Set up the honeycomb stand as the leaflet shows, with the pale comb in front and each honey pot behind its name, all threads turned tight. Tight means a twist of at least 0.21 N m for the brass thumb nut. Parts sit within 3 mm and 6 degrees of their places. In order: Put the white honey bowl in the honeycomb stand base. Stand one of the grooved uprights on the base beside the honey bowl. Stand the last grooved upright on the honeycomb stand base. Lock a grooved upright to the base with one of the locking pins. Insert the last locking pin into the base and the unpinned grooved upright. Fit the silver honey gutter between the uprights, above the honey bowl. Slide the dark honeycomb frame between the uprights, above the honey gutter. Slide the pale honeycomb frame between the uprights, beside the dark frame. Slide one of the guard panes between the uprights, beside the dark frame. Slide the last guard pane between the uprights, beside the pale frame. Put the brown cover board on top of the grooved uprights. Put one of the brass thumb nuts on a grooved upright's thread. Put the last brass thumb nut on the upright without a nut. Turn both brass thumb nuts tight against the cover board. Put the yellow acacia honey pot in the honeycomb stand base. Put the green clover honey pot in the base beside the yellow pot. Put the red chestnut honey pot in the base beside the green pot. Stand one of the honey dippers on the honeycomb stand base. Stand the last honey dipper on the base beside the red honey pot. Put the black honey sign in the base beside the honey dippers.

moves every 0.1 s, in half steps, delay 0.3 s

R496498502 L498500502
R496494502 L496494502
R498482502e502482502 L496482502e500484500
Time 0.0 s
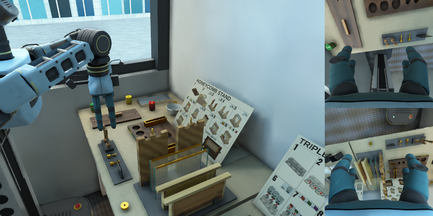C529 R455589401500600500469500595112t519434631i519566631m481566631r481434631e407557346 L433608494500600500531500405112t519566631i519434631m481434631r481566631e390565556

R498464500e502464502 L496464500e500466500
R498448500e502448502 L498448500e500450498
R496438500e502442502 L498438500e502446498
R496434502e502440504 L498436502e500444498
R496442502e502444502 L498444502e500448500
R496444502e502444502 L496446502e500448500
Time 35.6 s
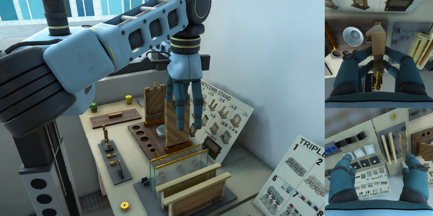C529 R511564364500600500485500599112t519434631i519566631m481566631r481434631e456531316 L517618472501599485545486412010t519512630i519486631m481486630r481512630e466555538

L498498506
L498498508
L498498510
L498498510500500502500
L502498502502500502500
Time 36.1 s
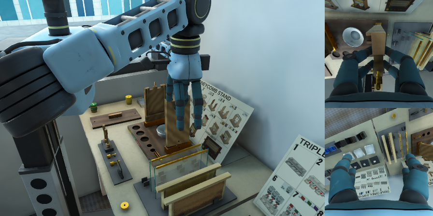C529 R511564364500600500485499599112t519434631i519566631m481566631r481434631e456531316 L517619473501599485545486412010t519512630i519486631m481486630r481512630e466555538

L506500492506500504500
L506502482510500502500
L504504478512500502500
L500504476514500500500
L498506476514500500500t500483492i500529483
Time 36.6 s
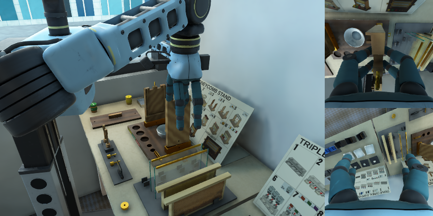C529 R511564364500600500485500599112t519434631i519566631m481566631r481434631e456531316 L518620472499599488545489411010t519512630i519486631m481486630r481512630e468555536

L496508476512500498500
L494512478512500498500
L494516484
L496520492
L498522498502500500500
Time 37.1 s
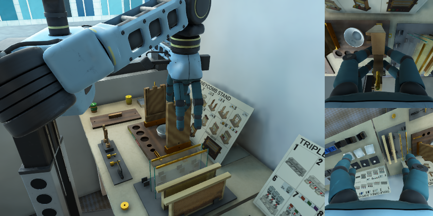C529 R511564364500600500485500599112t519434631i519566631m481566631r481434631e456531316 L518622468499600497545497411010t519512630i519486631m481486630r481512630e472555530

L498520500
L496512500
hold
hold
hold
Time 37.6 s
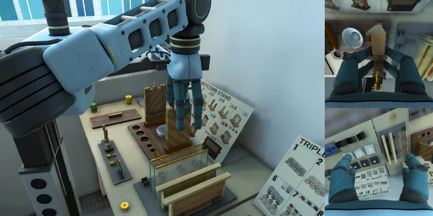C529 R511564364500600500485500599112t519434631i519566631m481566631r481434631e456531316 L518627466499600500545500411010t519512630i519487631m481486630r481512630e474557526

L498500502t500491496i500516493m500515493r500486494
Lt500501500i500501500m500499500r500499500
Lt500502500i500498500m500498500r500502500
Lt500504500i500496500m500496500r500504500
Lt500510500i500490500m500490500r500510500
Lt500510500i500490500m500490500r500511500
Li500493500m500494500r500507500
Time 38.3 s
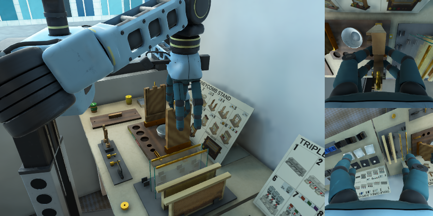C529 R511564364500600500485499599112t519434631i519566631m481566631r481434631e456531316 L518627466499600500545500411015t519515631i519484631m481484630r481515631e474557526

hold
R496498502
Lm500500501
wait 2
L498486502
L496464502
L498440502
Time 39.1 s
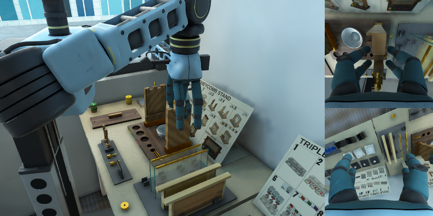C529 R511564364500600500485499599112t519434631i519566631m481566631r481434631e456531316 L518627466499600500545500411035t519525631i519475631m481475631r481525631e474557526

L496422502
L492406500500510500500
L482392498500524500500
L460388494500542500500
L432394488500558502500e484448516
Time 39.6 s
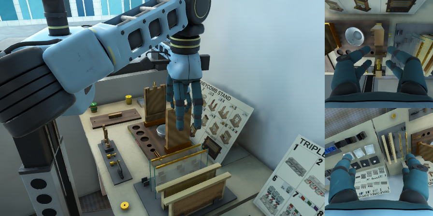C529 R511564364500600500485499599112t519434631i519566631m481566631r481434631e456531316 L518614466500600500544500410035t519525631i519475631m481475631r481525631e473551528

L404412479500570502500t500498500i500504499m500505499r500497500
L380438471500580502500t500491498i500515496m500516495r500486496
L368476463502590502500t500497499i500505499m500506498r500496499
L366512459502598502500t500490497i500516495m500516494r500485495
L376550455502602504500t500502502i500495502m500494502r500505502
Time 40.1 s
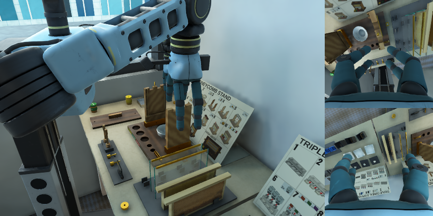C529 R511564364500600501485499599112t519434631i519566631m481566631r481434631e456531316 L503594462500600500504500400027t519522630i519479630m481481630r481521630e470542531

L392580455502606506500m500492503
L410604457502610506500
L430618462502612506500
L444628468504612506500e528556450
Re502502500 L456634474506610504500e524554448
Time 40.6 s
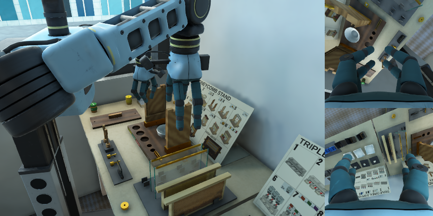C529 R511564364500600500485500599112t519434631i519566631m481566631r481434631e456531317 L480602453500600502441501419024t519521631i519481630m481482630r481519630e472544529

L458638480506610504500e520556444
L458640484506610502500e518552444
L448642492506612500500e512556442
L434640500506612498500e510554440
L414630509506608496500
